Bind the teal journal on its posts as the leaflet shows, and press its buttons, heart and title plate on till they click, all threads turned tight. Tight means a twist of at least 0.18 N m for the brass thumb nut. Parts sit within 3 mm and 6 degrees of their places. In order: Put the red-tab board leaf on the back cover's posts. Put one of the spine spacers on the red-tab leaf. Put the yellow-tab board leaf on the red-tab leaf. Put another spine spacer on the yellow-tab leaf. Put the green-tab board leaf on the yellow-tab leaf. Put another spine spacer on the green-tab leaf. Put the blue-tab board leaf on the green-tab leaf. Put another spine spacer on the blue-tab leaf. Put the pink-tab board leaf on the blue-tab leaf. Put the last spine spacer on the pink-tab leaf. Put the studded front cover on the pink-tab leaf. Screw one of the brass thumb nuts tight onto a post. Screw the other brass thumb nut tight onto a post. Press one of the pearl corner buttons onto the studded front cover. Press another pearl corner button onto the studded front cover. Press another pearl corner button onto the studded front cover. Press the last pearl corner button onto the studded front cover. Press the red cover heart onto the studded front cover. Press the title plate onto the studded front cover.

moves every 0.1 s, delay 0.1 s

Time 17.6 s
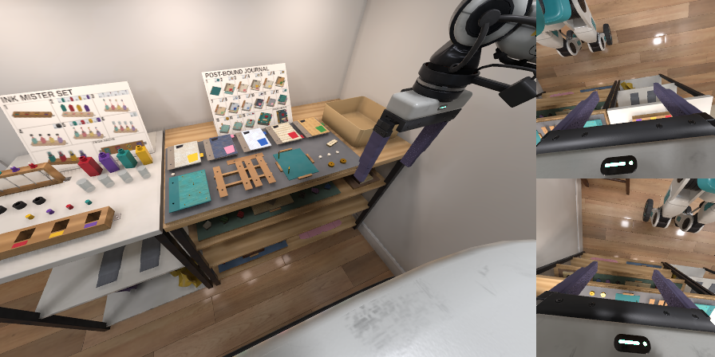C547 R568574326500600500406500465128e627520282 L399566256500600500407500464128e378509184

hold
B500500498
B501500493
B503500486
B505500479
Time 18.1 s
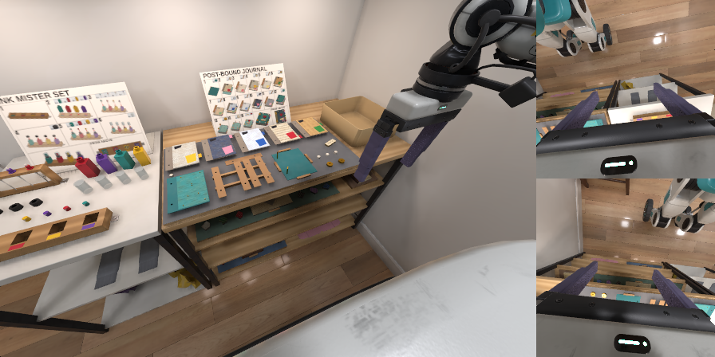C547 R568574326500600500406500465128e627520282 L399566256500600500407500464128e378509184

L500500501 B506500473
R501500500 B506500466
B508500459
B509499454
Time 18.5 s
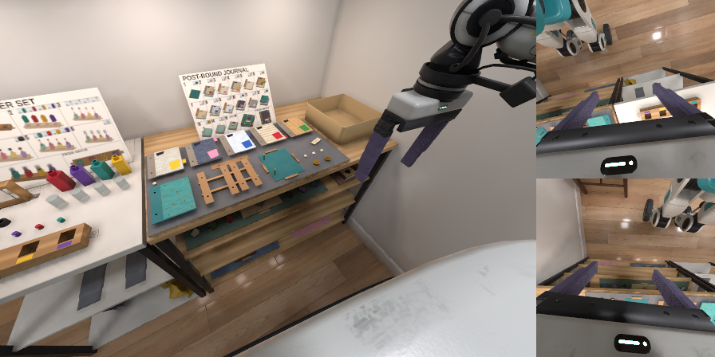C547 R568574326500600500406500465128e627521282 L399566256500600500407500464128e378509184

L500500501 B510499449
B511499443
B512500438
L500500501 B513500434
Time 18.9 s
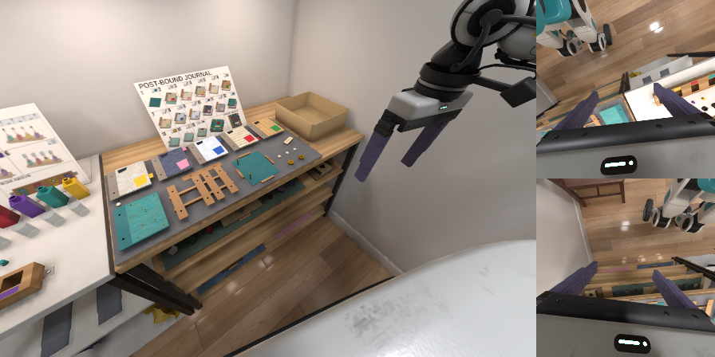C547 R568574326500600500406500465128e627521282 L399566256500600500407500464128e378508184

B514499430
R501500500 B515499426
B515499424
B515499422
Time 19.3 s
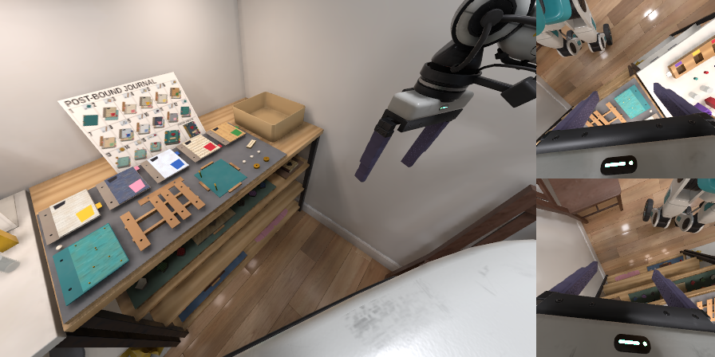C547 R568574326500600500406500465128e627521282 L399566256500600500407500464128e378508184

R500500499 B516498420
B516498418
L501500501 B516499418
B516499418
